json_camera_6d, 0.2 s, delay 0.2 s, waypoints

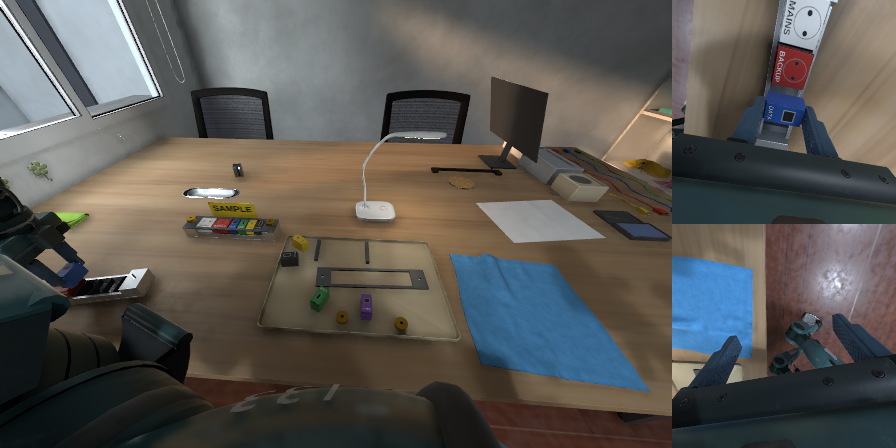R 494 169 189, 0 76 65, 21 63 -74, 110. L -588 102 489, 2 77 64, -14 -63 77, 44. Base. Head 24 40. Camera 1227, 0 -77 -64
{"right": {"position": [0.494, 0.169, 0.189], "rotation": [0.977, -0.136, 0.164, 0.213, 0.635, -0.743], "gripper": 0.110}, "left": {"position": [-0.588, 0.102, 0.489], "rotation": [-0.990, 0.102, -0.098, -0.140, -0.627, 0.766], "gripper": 0.044}, "base": [0.000, 0.000, 0.000], "head": [0.418, 0.700]}

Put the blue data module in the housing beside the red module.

{"right": {"position": [0.494, 0.168, 0.189], "rotation": [0.977, -0.137, 0.163, 0.213, 0.635, -0.742], "gripper": 0.110}, "left": {"position": [-0.588, 0.107, 0.492], "rotation": [-0.990, 0.099, -0.100, -0.140, -0.628, 0.765], "gripper": 0.034}, "base": [0.000, 0.000, 0.000], "head": [0.415, 0.700]}
